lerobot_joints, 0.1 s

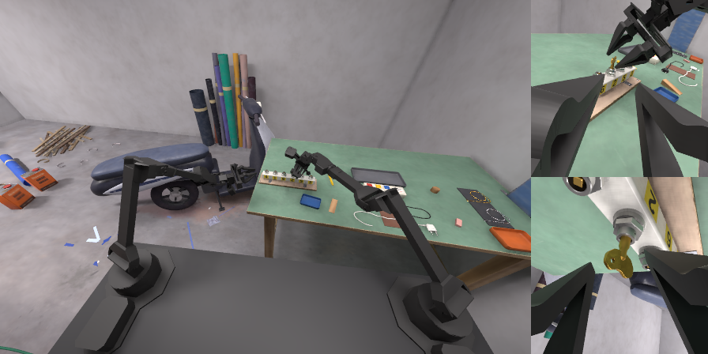R joints 35 58 34 2 49 -37, 643 -58 899, 50 38 -78, -85 40 -35, 41. L joints 20 33 105 127 58 33, 539 144 947, 45 -89 -5, -89 -45 0, 26. Camera -124 10 1514, 74 8 -66, 11 -99 0
{"right_j1.pos": 34.9, "right_j2.pos": 58.1, "right_j3.pos": 33.9, "right_j4.pos": 1.8, "right_j5.pos": 49.1, "right_j6.pos": -37.0, "right_grip.pos": 63, "left_j1.pos": 20.4, "left_j2.pos": 32.7, "left_j3.pos": 105.0, "left_j4.pos": 126.5, "left_j5.pos": 57.9, "left_j6.pos": 32.6, "left_grip.pos": 40}

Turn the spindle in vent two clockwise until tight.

{"right_j1.pos": 34.9, "right_j2.pos": 58.1, "right_j3.pos": 33.7, "right_j4.pos": 1.9, "right_j5.pos": 49.2, "right_j6.pos": -37.0, "right_grip.pos": 58, "left_j1.pos": 20.4, "left_j2.pos": 32.7, "left_j3.pos": 105.0, "left_j4.pos": 126.5, "left_j5.pos": 57.9, "left_j6.pos": 32.6, "left_grip.pos": 40}
